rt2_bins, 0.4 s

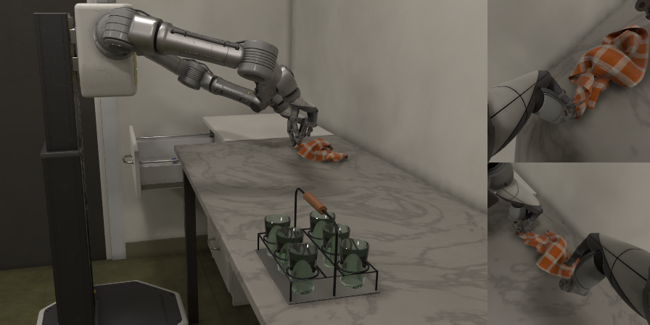R 717 -31 903, 0 0 -100, 97 24 0, 18, tips 15 27 134, 16 75 135, 7 47 80, -11 44 71. L 766 155 821, 0 -1 -100, -99 17 0, 0, tips 17 -40 135, 21 -54 136, 7 -47 69, -11 -45 61. Base. Camera 22 -1833 1319, 24 93 -26, 97 -25 0

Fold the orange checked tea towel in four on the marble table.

0 128 128 128 128 128 128 211 128 128 128 128 128 128 128 128 128 128 128 128 115 146 155 129 128 85 255 128 127 128 128 128 128 128 127 127 128 128 128 128 128 128
